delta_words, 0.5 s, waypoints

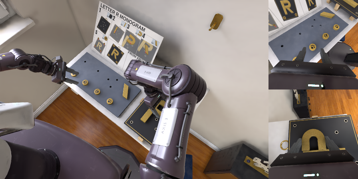R 128 848 302, 44 83 -35, -63 0 -77, 82. L -333 835 478, 63 77 7, 10 0 -99, 50. Base. Camera 906, -2 90 44, 100 2 0

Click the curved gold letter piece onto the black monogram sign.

R down 7 close 10 L right 0 B500500500
